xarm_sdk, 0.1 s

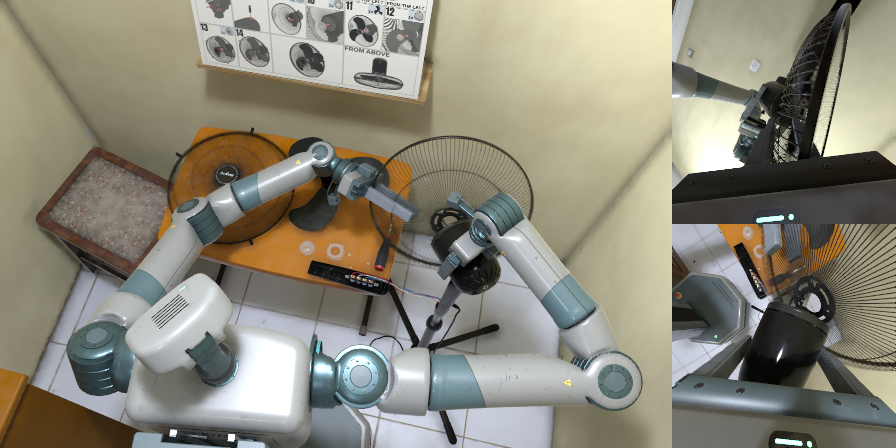R 389 -453 986, 11 8 -99, 69 -73 2, 119. L 487 -329 990, -54 -84 4, 62 -43 -66, 31. Base. Camera -163 -246 2259, 43 6 -90, 8 -100 -3
right.set_servo_cartesian([388.6, -453.4, 986.3, 179.0, -7.6, 43.6])
right.set_gripper_position(789)
left.set_servo_cartesian([486.6, -329.2, 989.6, -86.5, 48.8, 149.6])
left.set_gripper_position(204)
base.move(0.0, 0.0, 0.0)

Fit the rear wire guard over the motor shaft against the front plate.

right.set_servo_cartesian([390.0, -456.0, 983.2, 178.5, -7.5, 46.5])
right.set_gripper_position(727)
left.set_servo_cartesian([483.5, -320.6, 990.2, -85.9, 46.7, 147.2])
left.set_gripper_position(4)
base.move(0.0, 0.1, 0.0)
